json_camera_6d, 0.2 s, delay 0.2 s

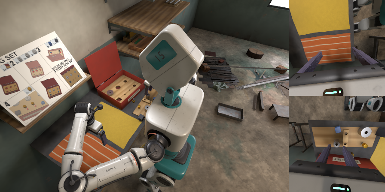R 31 -36 1326, -15 60 78, -58 59 -56, 50. L -279 234 898, -3 68 73, 88 36 -30, 128. Base. Camera 1039, 3 -68 -74
{"right": {"position": [0.031, -0.036, 1.326], "rotation": [0.797, 0.542, -0.266, -0.585, 0.586, -0.561], "gripper": 0.050}, "left": {"position": [-0.279, 0.234, 0.898], "rotation": [0.473, -0.639, 0.607, 0.880, 0.365, -0.303], "gripper": 0.128}, "base": [0.000, 0.000, 0.000]}

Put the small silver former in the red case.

{"right": {"position": [0.031, -0.018, 1.347], "rotation": [0.798, 0.540, -0.267, -0.585, 0.586, -0.561], "gripper": 0.050}, "left": {"position": [-0.279, 0.234, 0.898], "rotation": [0.473, -0.639, 0.607, 0.881, 0.365, -0.303], "gripper": 0.128}, "base": [0.000, 0.000, 0.000]}
